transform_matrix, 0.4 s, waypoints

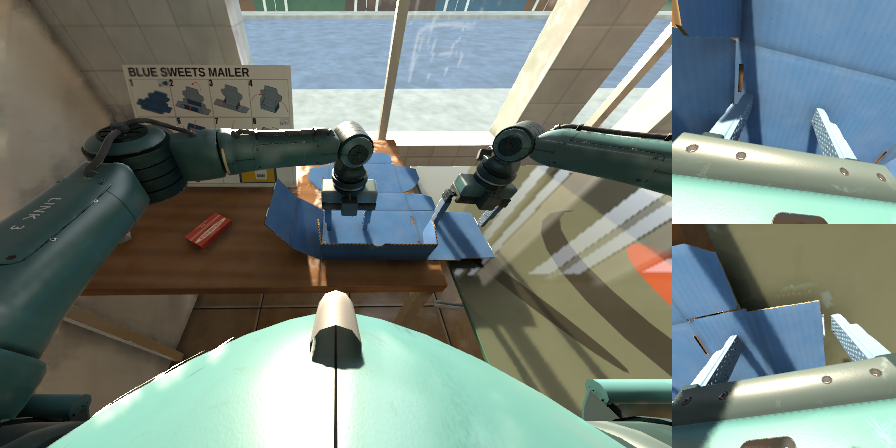R 482 -307 11, 1 9 -100, -1 -100 -9, 110. L 461 -27 15, 0 0 -100, -1 -100 0, 74. Base. Head 0 49. Camera 106 0 422, 66 0 -75, 0 -100 0
right matrix: 1.000 -0.006 0.009 0.482 -0.007 -0.996 0.087 -0.307 0.009 -0.087 -0.996 0.011; gripper: 0.110
left matrix: 1.000 -0.011 -0.002 0.461 -0.011 -1.000 0.000 -0.027 -0.002 0.000 -1.000 0.015; gripper: 0.074
base: 0.000 0.000 0.000
head: -0.001 0.851

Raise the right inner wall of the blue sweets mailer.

right matrix: 1.000 -0.007 0.007 0.484 -0.007 -0.996 0.087 -0.292 0.006 -0.087 -0.996 0.010
left matrix: 1.000 -0.012 -0.008 0.461 -0.012 -1.000 0.003 -0.027 -0.008 -0.003 -1.000 0.003
